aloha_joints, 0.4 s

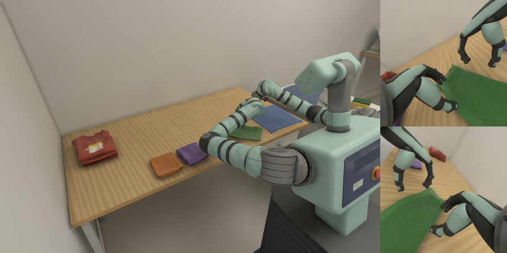R joints 71 37 -25 82 102 -93 24, 627 -87 862, -16 20 -97, 66 75 4, 44, tips 13 11 104, 18 68 105, 3 68 105. L joints 85 32 -56 105 78 -126 147, 575 1 863, 13 -22 -97, -93 -38 -4, 53, tips 12 -6 105, 18 -72 105, 3 -72 105. Torso joints 131. Base. Camera -200 691 1523, 74 -38 -55, -48 -88 -4
[1.479, 0.559, -0.984, 1.838, 1.370, -2.199, 2.565, 0.66, 0.012, -0.006, 0.105, 0.018, -0.072, 0.105, 0.003, -0.072, 0.105, 1.231, 0.650, -0.439, 1.429, 1.782, -1.628, 0.425, 0.55, 0.013, 0.011, 0.104, 0.018, 0.068, 0.105, 0.003, 0.068, 0.105, 0.131, 0.000, 0.000, 0.000]

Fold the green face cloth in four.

[1.502, 0.516, -1.032, 1.806, 1.395, -2.267, 2.719, 0.66, 0.013, -0.007, 0.105, 0.018, -0.072, 0.105, 0.003, -0.072, 0.105, 1.256, 0.598, -0.440, 1.333, 1.842, -1.652, 0.288, 0.55, 0.013, 0.011, 0.104, 0.018, 0.068, 0.105, 0.003, 0.068, 0.105, 0.131, 0.000, 0.000, 0.000]
